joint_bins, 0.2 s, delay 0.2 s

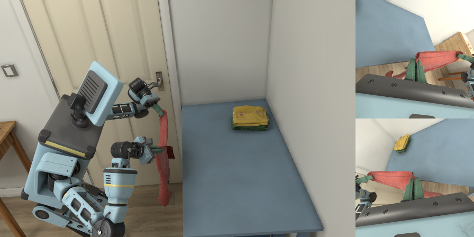R joints 100 45 -31 128 73 -84 54, 512 -146 278, 61 56 -55, 41 -83 -39, 2. L joints 93 35 -19 128 69 -95 49, 509 149 274, 61 -57 -55, -43 -82 38, 3. Torso joints 318. Base. Camera 690 -1171 1157, -6 82 -57, 99 0 -11

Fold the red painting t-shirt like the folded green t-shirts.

129 125 126 127 126 127 129 0 127 130 130 127 130 129 125 0 128 128 128 128
